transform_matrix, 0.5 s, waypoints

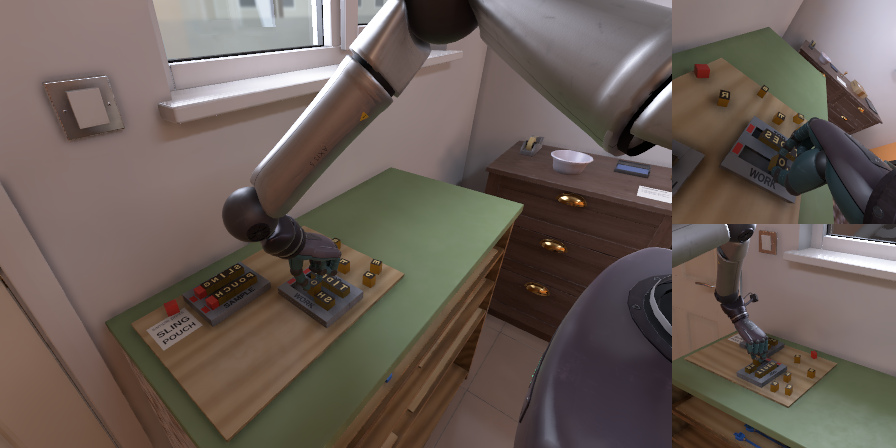R 545 2 924, 1 -2 -100, 6 -100 2, 8, tips 16 31 124, 16 62 126, 6 45 63, -10 43 56, -22 42 51. Base. Camera 140 307 1361, 63 -57 -52, -68 -73 -2
matrix: 0.998 0.058 0.010 0.545 0.058 -0.998 -0.021 0.002 0.008 0.021 -1.000 0.924; gripper: 0.008; thumb: 0.016 0.031 0.124; index: 0.016 0.062 0.126; middle: 0.006 0.045 0.063; ring: -0.010 0.043 0.056; little: -0.022 0.042 0.051
base: 0.000 0.000 0.000

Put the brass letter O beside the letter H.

matrix: 0.998 0.058 0.010 0.542 0.058 -0.998 -0.022 0.002 0.009 0.023 -1.000 0.905; gripper: 0.000; thumb: 0.018 0.047 0.118; index: 0.018 0.046 0.120; middle: 0.006 0.044 0.063; little: -0.021 0.041 0.051
